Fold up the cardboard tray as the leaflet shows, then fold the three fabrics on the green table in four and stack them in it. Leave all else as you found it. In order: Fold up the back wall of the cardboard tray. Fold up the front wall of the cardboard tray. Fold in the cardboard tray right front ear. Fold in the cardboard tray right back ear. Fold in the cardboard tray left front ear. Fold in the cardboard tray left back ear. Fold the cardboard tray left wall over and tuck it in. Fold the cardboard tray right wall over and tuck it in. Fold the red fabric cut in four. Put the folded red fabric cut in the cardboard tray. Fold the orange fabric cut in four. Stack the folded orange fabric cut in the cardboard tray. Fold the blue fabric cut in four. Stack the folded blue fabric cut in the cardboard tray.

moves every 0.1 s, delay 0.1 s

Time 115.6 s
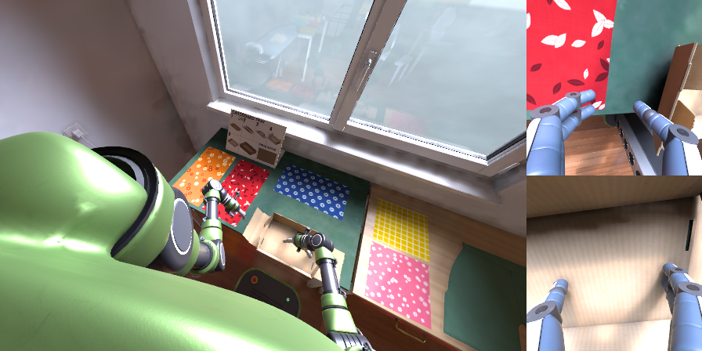C556 R548750301500600500589500454126t500425646i512574647m488574647e557659214 L467737340522597489587476456053t500535646i512466647m488466647e456658275

hold
hold
Rt500503501 L509501495499500498500
L517502490498500497500
L524500487497500495500
L526496487497500495500
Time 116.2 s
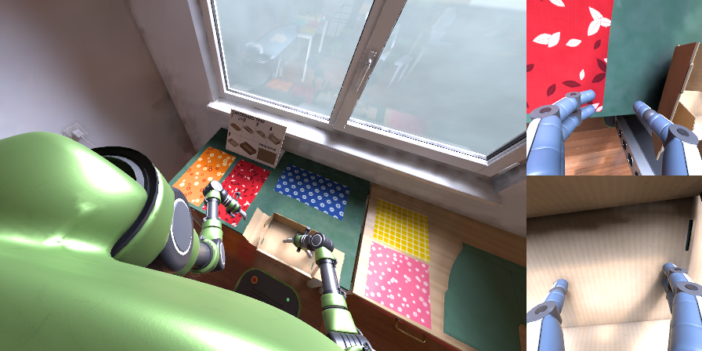C556 R548750301501600500589500454126t500425645i512574647m488574647e557659214 L470738339524596488586473456053t500535646i512466647m488466647e457659273

L525489487497500494500
L526484487497500493500
Ri500496501 L528481485496500491500t500500499
L532481484495500490500
L536485481494500489500t500501499
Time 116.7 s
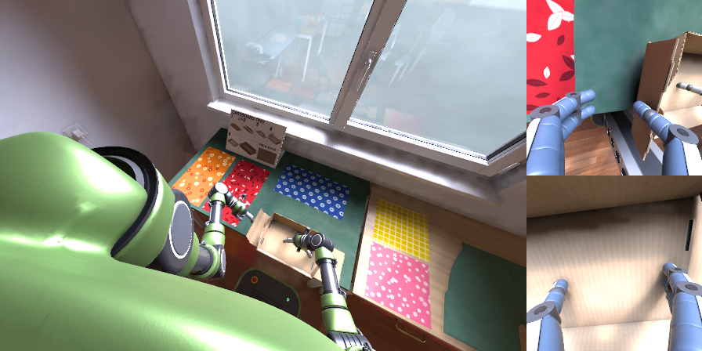C556 R548750301501600500589500454126t500425645i512574647m488574647e557659214 L483732332534592483582462458052t500535645i512466647m488466647e458659268

L539491480495500489500
L539498480495500489500t500503500
L538504480495500490500t500503501
L534510482496500492500t500503502
L529514485497500494500t500503502
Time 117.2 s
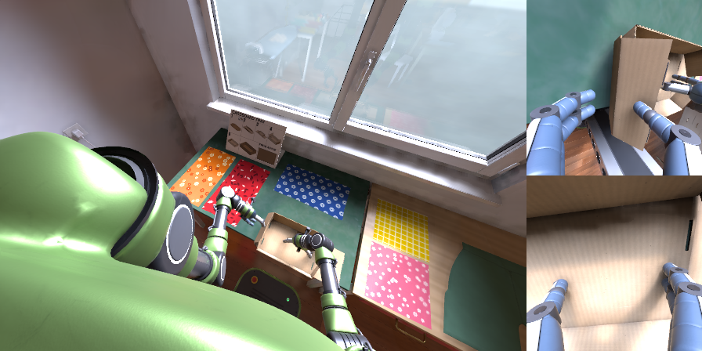C556 R548750301501600500589500454126t500425645i512574646m488574647e556659214 L498730325546586477576449461054t500536645i512466647m488466647e458659265

L523517488t500501502
L518517490500500500500t500499501
L513514493503500506500t500496500
Ri500496502m500494502 L508510495506500510500t500494498
L505506497505500509500t500494496
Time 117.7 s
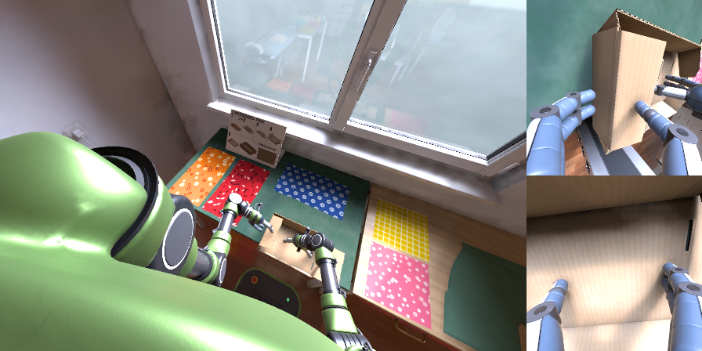C556 R548750301501600500589500454126t500425645i512574646m488574647e557659214 L506736321545586477577449461053t500536646i512466647m488466647e458659264

L503504498504500506500t500494496
Lt500496496
Lt500498499
Lt500501502
Lt500504505
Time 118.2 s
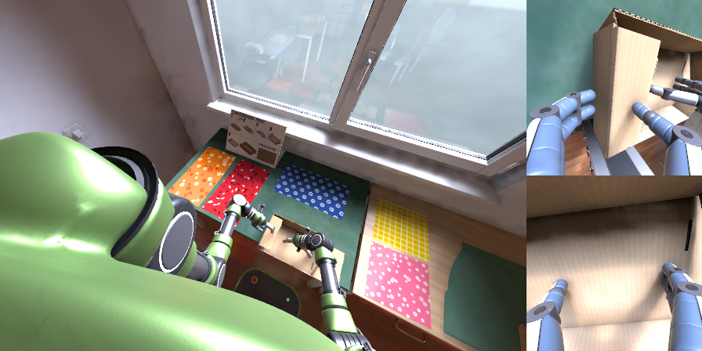C556 R548750301501600500589499455126t500425645i512574647m488574647e556659214 L507737321541589480579454459051t500533643i512466647m488466647e457659262

Rt500504502 L499501500t500496503i500505500m500505500
Lt500486503
Lt500484501
Lt500482500
Lt500477496
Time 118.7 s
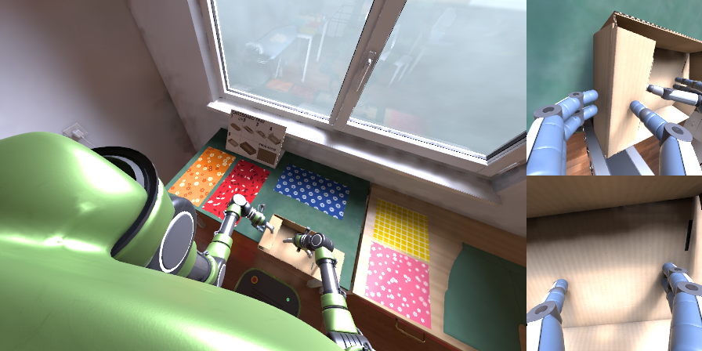C556 R548750301501600500589500455126t500425645i512574647m488574647e556659215 L507737321541589480579454459039t500526648i512470647m488470647e457659262

Rm500495502 Lt500478493
Ri500497501 Lt500485492
Lt500497494i500503499m500503499
Lt500507495i500506499m500505499
Lt500513498i500508499m500506499
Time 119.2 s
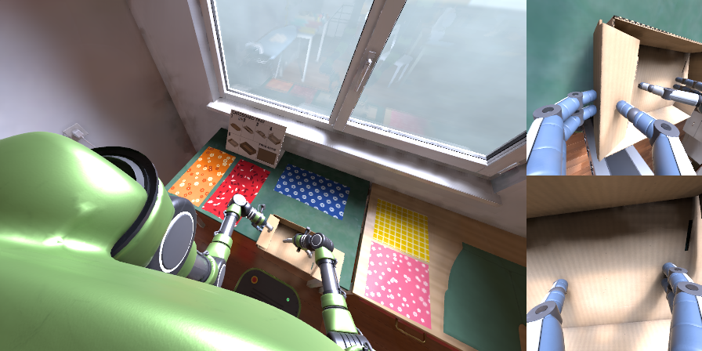C556 R548750301501600500589500455126t500425646i512574647m488574647e556659214 L507737321541589480579455459027t500513641i512469647m488469646e457659262

Lt500519502i500509499m500507499
Lt500524505
Lt500514506i500502500m500499501
Lt500499505i500496500m500496501
Lt500491505i500495501
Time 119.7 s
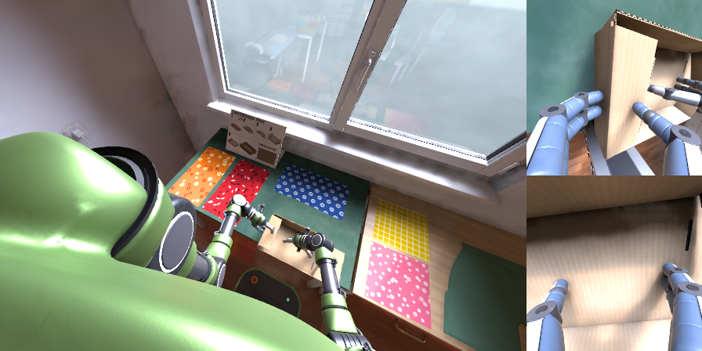C556 R548750301500600500589500454126t500425646i512574647m488574647e556659214 L506737321541589480579455459045t500536646i512476646m488474647e457659262

L501501500501500504500t500488503m500497500
L500503500504500510500t500489502i500497501
L500504500507500515500i500498500
L501505499509500518500
L501505499510500519500
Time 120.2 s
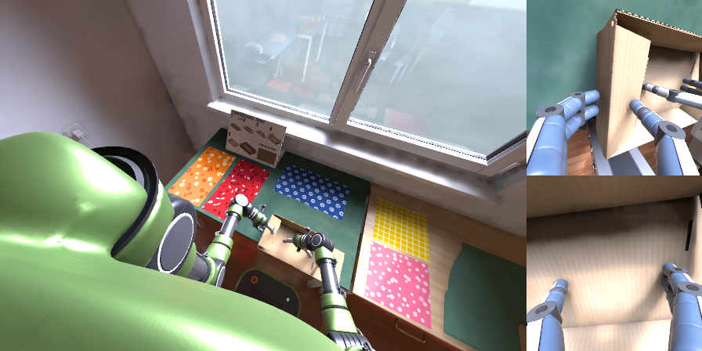C556 R548750301501600500589500454126t500425646i512574647m488574647e556659215 L506738321529595485584468457042t500530651i512471647m488471647e456659259

L501506499510500519500
L501508499510499519500t500493499
L501510499510499519500
L500511500508500516500
hold
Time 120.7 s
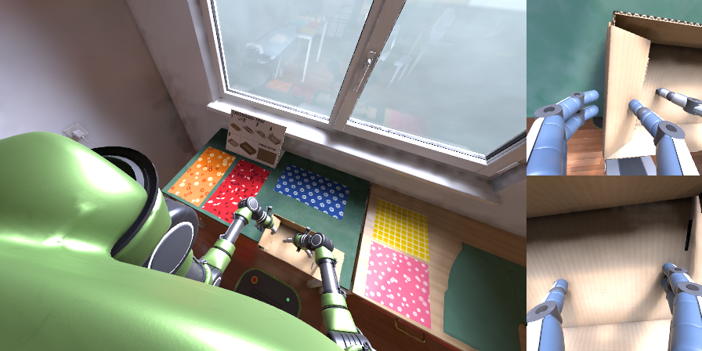C556 R548750302501600501589500455126t500425646i512574647m488574647e556659216 L507738321507600497589492455042t500529650i512470647m488471647e453658257

hold
Rt500505501m500496502 L497512501502499504500
hold
hold
L499508500501500502500
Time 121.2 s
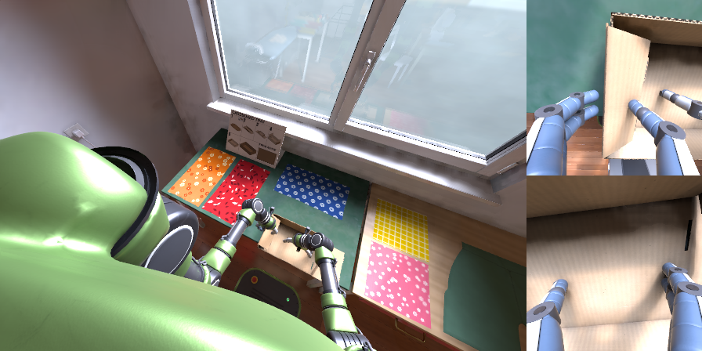C556 R548750302501600501589499455126t500425645i512574647m488574647e556659216 L508738321504600499589496454041t500529650i512470647m488471647e453658257

Rm500496501 L500503499500500501500
L501497499499500500500
Rt500505502 L501492499499499500500
Rt500505503 L501487499
Ri500497501 L500484499
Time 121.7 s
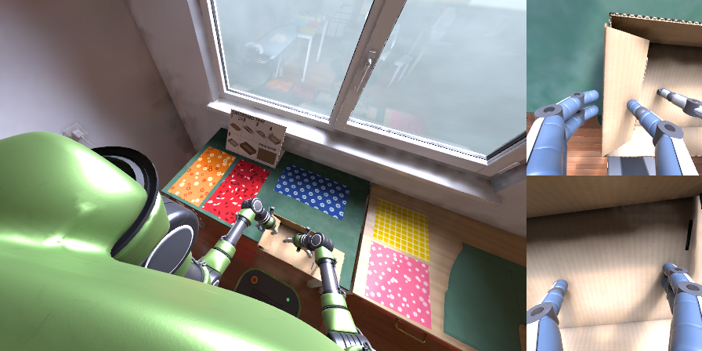C556 R548750301501600500589499454126t500425645i512574647m488574646e556659214 L508736320505600497589494455039t500526650i512470647m488471647e452658255

L499482500501500501500
L498483501501500502500
L499488501
Rt500504502
Rm500495502
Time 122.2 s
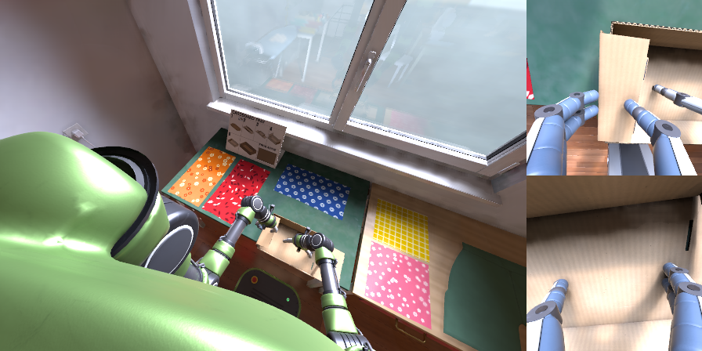C556 R548750301500600501589500454126t500425646i512574646m488574646e556659214 L507729320503600498589496455035t500523650i512470647m488471647e452658254

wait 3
Rt500504501
L500501500
hold
hold
Rm500495503
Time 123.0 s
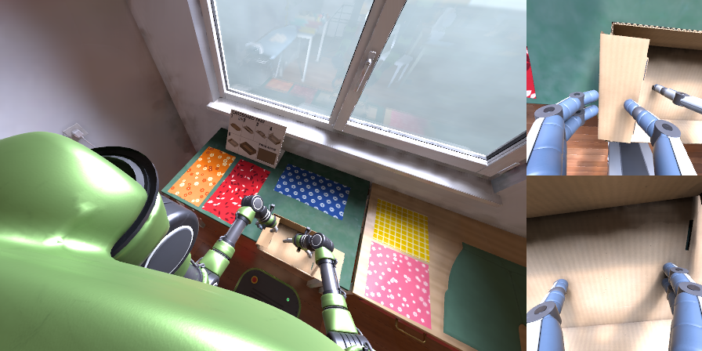C556 R548750301500600500589500454126t500425645i512574646m488574646e556659214 L507729320503600498589496455035t500523650i512470647m488471647e452658254

Li500494500m500493500
hold
Lm500494500
Li500497500
Ri500497502
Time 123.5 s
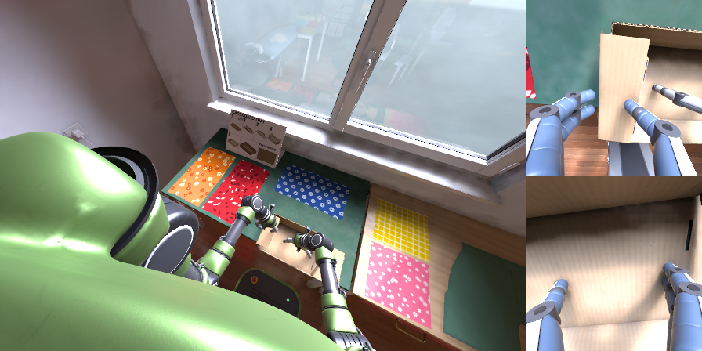C556 R548750301501600500589500454126t500425645i512574647m488574647e556659214 L507729320503600498589496455041t500523650i512464647m488464647e452658254

hold
Rm500495501
hold
Ri500496501
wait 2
Rm500495502 L502504499500500498500
L503508498499500497500
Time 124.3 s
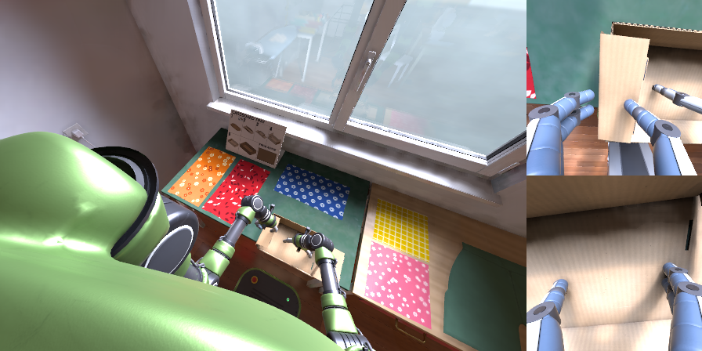C556 R548750301501600500589500454126t500425645i512574647m488574646e556659214 L508730320504600498589496455041t500522650i512464647m488464647e452658254

Rt500503502 L504511498498500496500
L503513498498500497500
L502514499
L501514499
Rm500495502 L500514500500500501500
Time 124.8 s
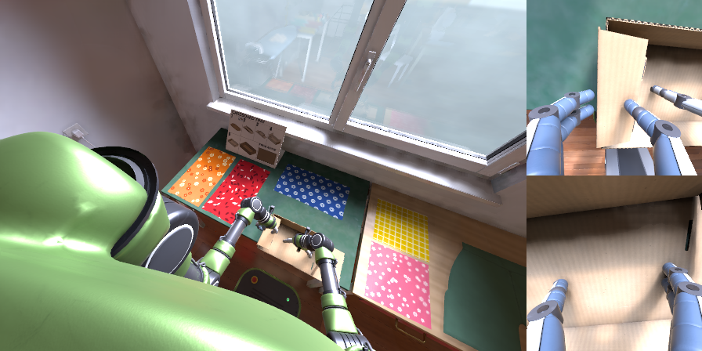C556 R548750301500600500589500454126t500425646i512574647m488574647e556659214 L509735320508600496589491455041t500523650i512464647m488464647e453658255

Rt500504501 L500513500501500502500
L499511501502500503500
L499509501503500504500
L499506501
hold
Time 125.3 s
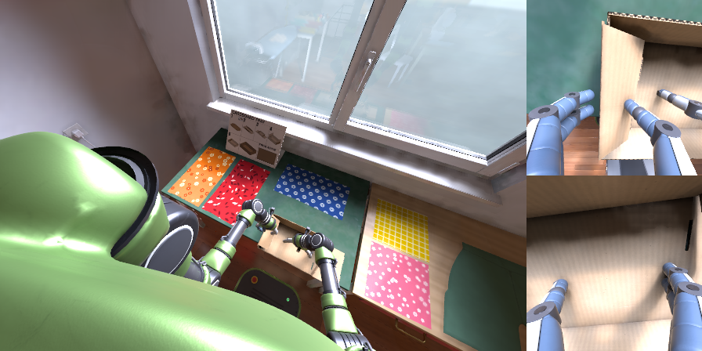C556 R548750301501600500589500454126t500425645i512574647m488574647e556659214 L508739320504600498589496455042t500523650i512464647m488464647e453658256

hold
L500501500500500501500
hold
hold
Rt500504502
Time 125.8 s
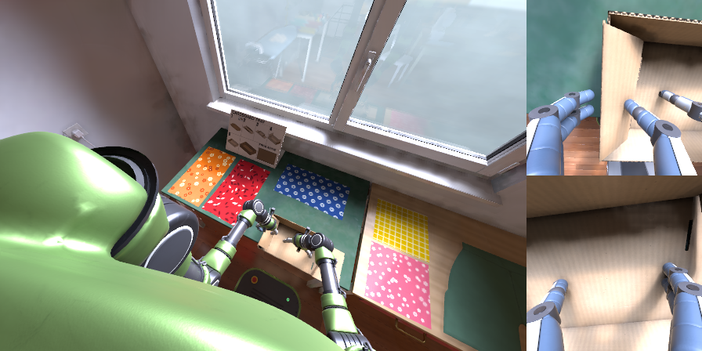C556 R548750301501600500589500454126t500425645i512574647m488574646e556659215 L508739320503600498589496455042t500523650i512464647m488464647e453658256

L499502500
L499504501501500501500
L498506501501500502500
L497507502502500503500
L496507502501500503500
L496507501
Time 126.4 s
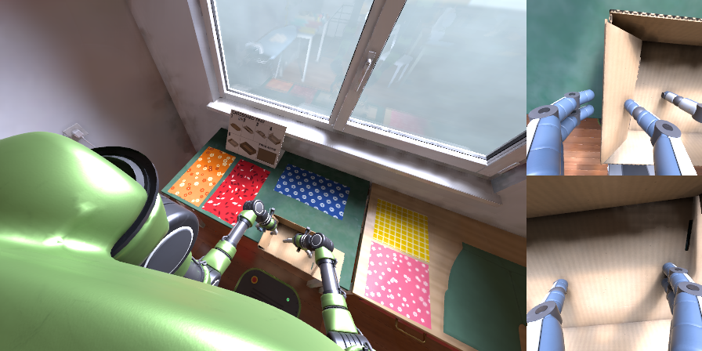C556 R548750301501600500589500454126t500425646i512574647m488574647e556659215 L508740320501600500589499455042t500523650i512464647m488464647e453658256

L497506501
hold
hold
hold
Li500510500m500510500
Li500513500m500513500
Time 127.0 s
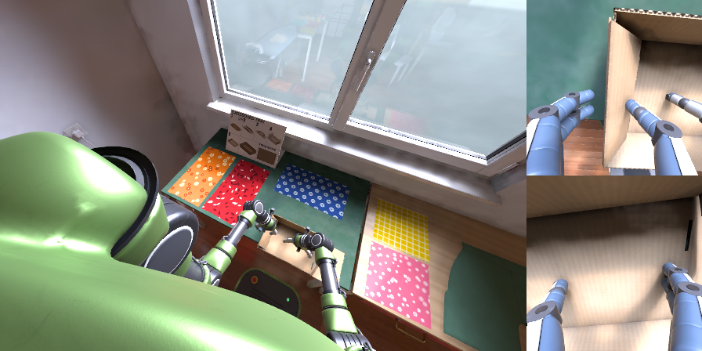C556 R548750301501600500589500455126t500425646i512574647m488574647e556659215 L507741321501600500589499455042t500524650i512465647m488465647e453658257

hold
Ri500497501
hold
hold
hold
hold
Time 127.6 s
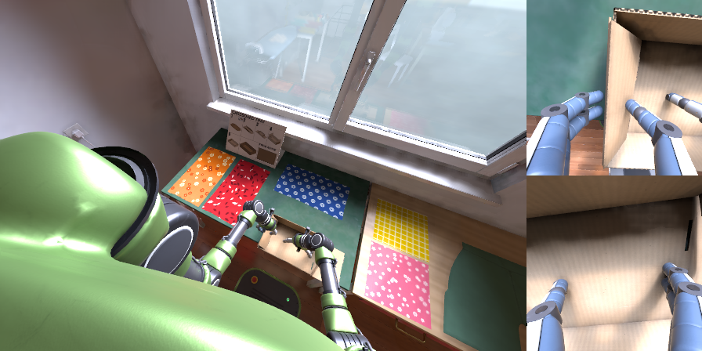C556 R548750301501600500589500454126t500425645i512574646m488574647e556659215 L507741321501600500589499455031t500525650i512477647m488477646e453658257

Rt500505501
hold
Rm500496502
Ri500497502
Rt500505502
hold
Rt500504503m500495502 L499504500
L498505500
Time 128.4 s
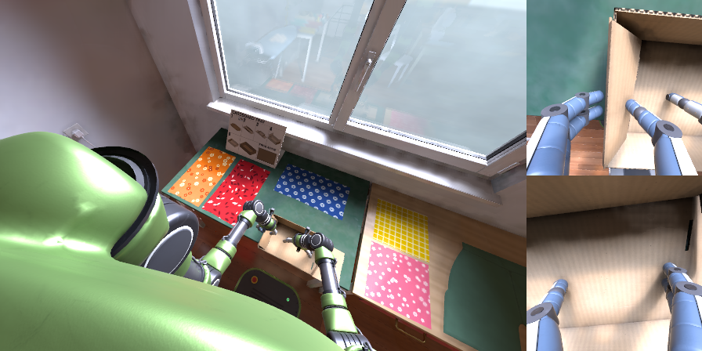C556 R548750301501600500589499454126t500425645i512574647m488574647e556659215 L507741321501600500589499455031t500525650i512477647m488477646e453658257

Ri500497501 L497507501
L497507501
L497508501
L497508501
L497507501
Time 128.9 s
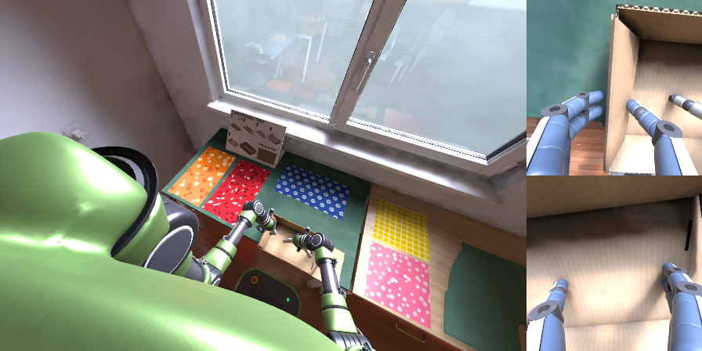C556 R548750301500600501589500454126t500425646i512574647m488574647e556659215 L506743321501600500589499455031t500525650i512477647m488477646e453658257

hold
Rt500505501m500496501
Ri500497500
hold
hold
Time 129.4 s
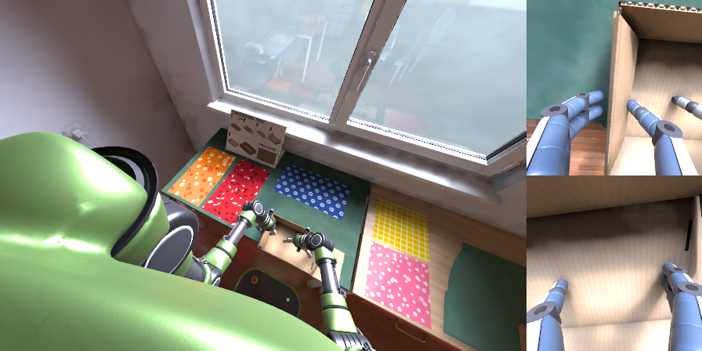C556 R548750301501600500589500455126t500425645i512574646m488574646e556659215 L506744321501600500589499455032t500526650i512477647m488477646e453658257

Lt500484497i500507500m500507500
Lt500474493
Ri500497502 Lt500470489
Lt500471488
Rm500496502 Lt500471487
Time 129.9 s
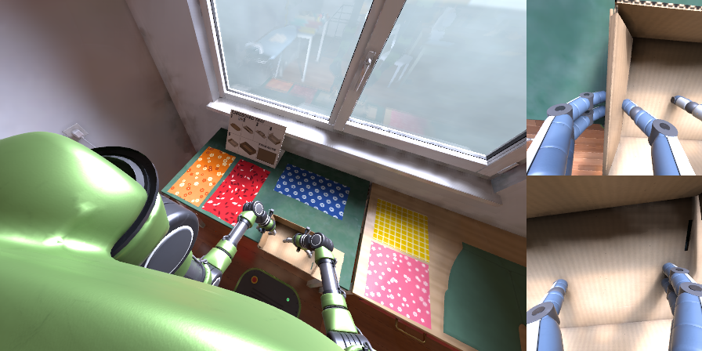C556 R547750301501600500589499455126t500424645i512573647m488573646e556659215 L506744321500600499589499455018t500517648i512482647m488482647e453658257

Lt500472486i500504499m500503500
Lt500472486i500506499m500505500
Rt500506503i500499501 Lt500473486i500509498m500507499
Rm500498501 Lt500473485i500511497m500510497
Li500514496m500512496
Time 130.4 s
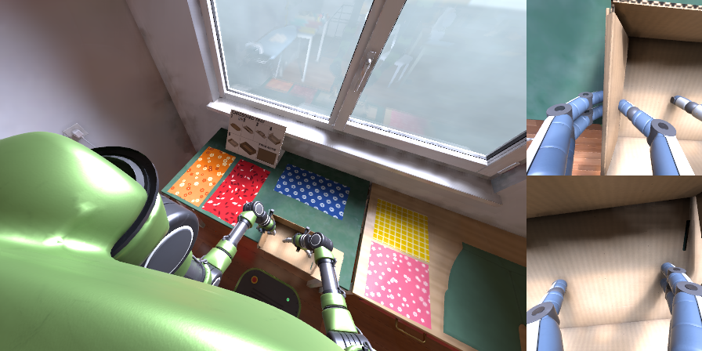C556 R547750301501600500589499455126t500424645i512572648m488572647e556659215 L506745321500600500589500455015t500513647i512481647m488482648e453658257

Ri500501500m500499501
hold
Rt500507503i500501499
Rm500499500
Ri500501499m500499500 Lt500483492i500519493m500520492
Rm500500499 Lt500482491i500520492
